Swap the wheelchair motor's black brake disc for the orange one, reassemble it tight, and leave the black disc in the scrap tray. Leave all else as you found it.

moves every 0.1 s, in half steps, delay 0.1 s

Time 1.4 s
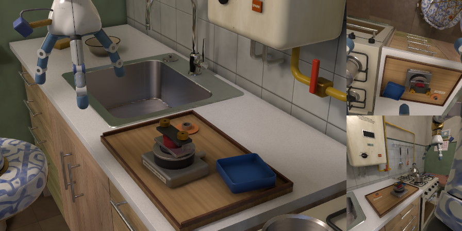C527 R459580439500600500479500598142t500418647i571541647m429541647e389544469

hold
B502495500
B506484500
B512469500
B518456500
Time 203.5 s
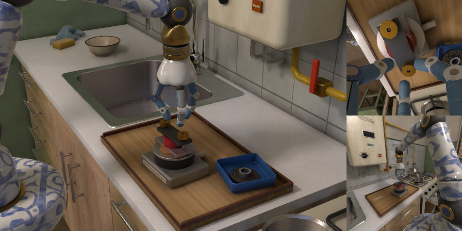C527 R501626496500600500597500475033t500475647i521512647m479513646e425544476

R511512483498450500500
R506512492500478500500
R502508496
hold
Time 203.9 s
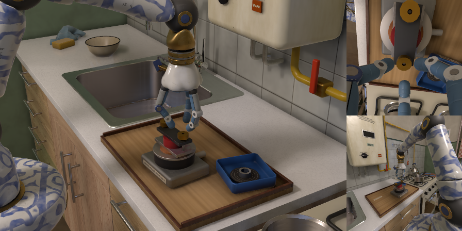C527 R504628492500600500599500515033t500475647i521512647m479513646e427545475

R498500500500500500500
hold
R500504500
R500512500
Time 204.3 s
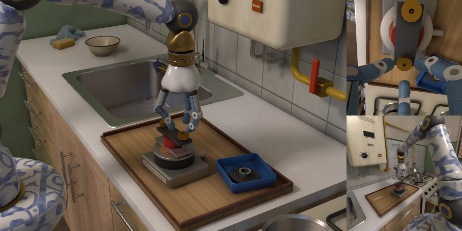C527 R504628492500600500599500516033t500475647i521512647m479513646e427545474

R500520498
R500524498500498500500
R500524500
R498520500
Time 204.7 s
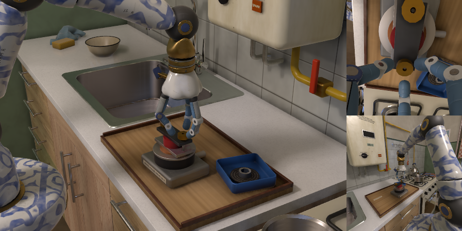C527 R504633492500600500599500517033t500475647i521512647m479513646e428545474

R500514500
hold
hold
Rt500503500i497498500m502499500
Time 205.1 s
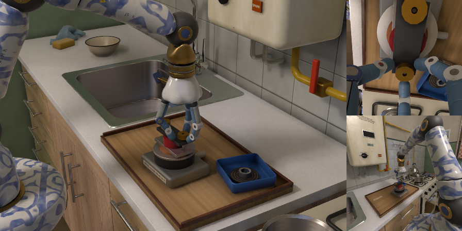C527 R504635492500600500599500517033t500475647i521512647m479513646e429546475

Rt500505500i495497500m503498500
Rt500505500m503498500
Rt500505500i495497500m504498500
Rt500505500i496497499m504498500
Rt500502500i499500499m501499500
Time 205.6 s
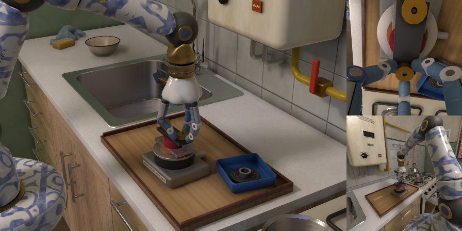C527 R504635492500600500599500517024t500481647i517510647m482511646e429546475

Rt500506497i491495495m507495496
Rt500512493i482490490m515491491
Rt500512494i483490491
Rm514492493
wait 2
R500498500500526500500
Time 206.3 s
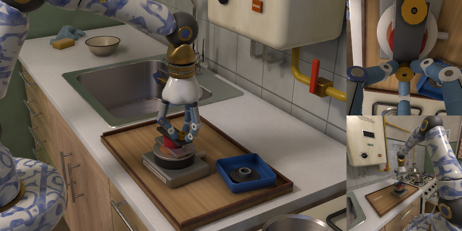C527 R504635492500600500599500517020t500483646i516509646m483510646e429546475

R500498500500550500500
R500498500500560500500
R500498500500562500500
R498498500500562500500
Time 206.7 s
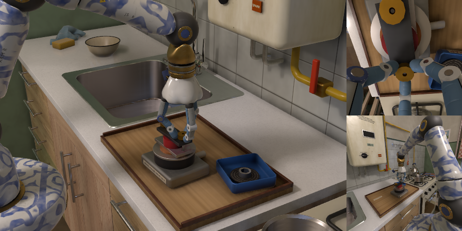C527 R504635492500600500599500483020t500483646i517508646m484511646e429546476

R498498500500562500500i483493492m512490493
R500498500500560500500
R500498500500562500500i482494491m511489493
R500498500500562498500
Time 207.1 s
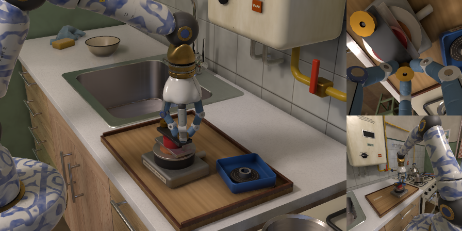C527 R504635492500600500582500442021t500483646i517508647m485511646e429546477

R500498500500562498500t500512494i481494490m512488492
R498498500500560500500t500514493i479493489m514487491
R500498500500562500500t500515492i477491487m516486489
R498498500500562500500t500516492i475491487m517485489
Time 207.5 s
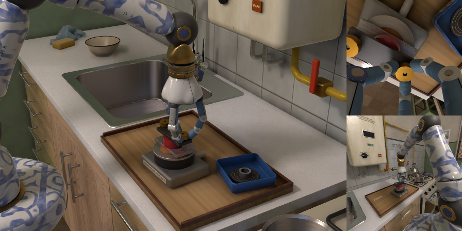C527 R504635492500600500549500413020t500483646i517508647m485511646e428546479

R498498498500560500500i475491486
R498498498500546500500
R498498500500530500500
R498498500500522500500
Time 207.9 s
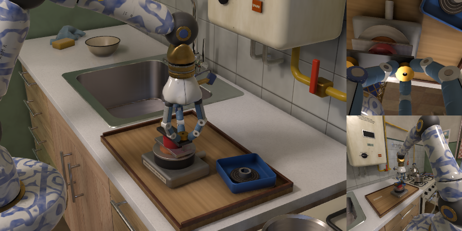C527 R504635492500600500514500401020t500483646i517508647m485511645e428546480

R500498500500522500500i475493486m516485489
R500498498500520500500
R498498498500520500500
R498498498500522500500
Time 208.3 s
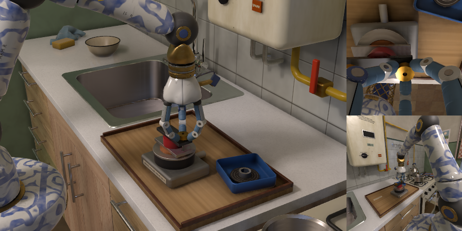C527 R504635492500600500501500400020t500483646i517508647m485511645e428546481

R498498498500522500500m515484489
R498498500500522500500
R498498500500520500500t501516492i474494486
R498498498500520500500
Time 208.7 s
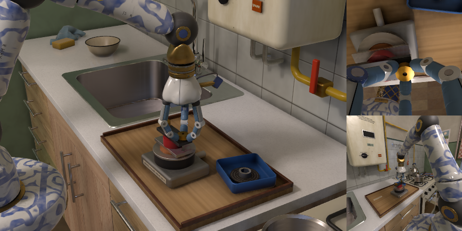C527 R504636492500600500486500401020t500483646i517508647m485511645e428546481

R498498498500522500500
R498498498500522500500
R498498498500522500500t501516492i474495486m514483489
R498498500500522500500
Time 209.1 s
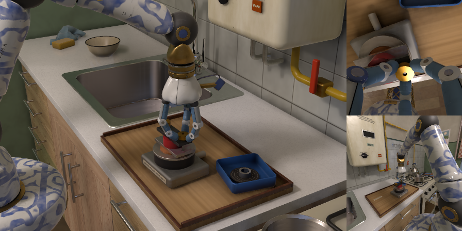C527 R504636492500600500470500404020t500483646i517508647m485511645e428546482

R498498500500522500500
R498498498500522500500
R498498498500522500500
R498498498500522500500
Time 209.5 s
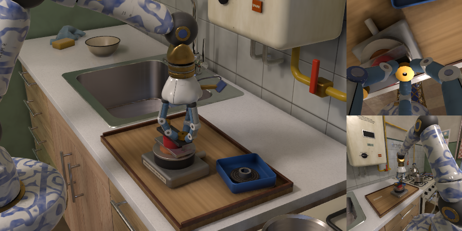C527 R504636492501600500456500410020t500483646i517508646m485510645e427546482

R500500500500496500500
Rt501516492i473496486m514482489
R498498500
hold
